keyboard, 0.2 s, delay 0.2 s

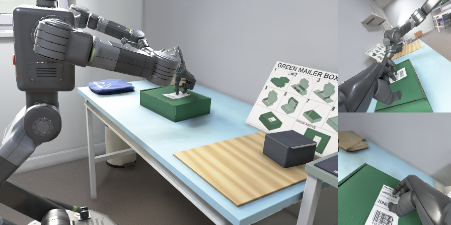R 71 401 1395, -15 97 19, 79 0 61, 13, tips 14 26 124, 15 64 125, 6 43 74, -10 40 66, -21 39 60. L -68 331 1469, 15 92 -35, -71 35 62, 18, tips 15 -23 125, 15 -70 125, 6 -43 74, -10 -40 66, -22 -39 60. Base. Camera 1253, 1 34 94, 100 -4 0

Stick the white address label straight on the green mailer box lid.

R> a17 r1 s13 index 1 2 1 L> a5 r3 w4
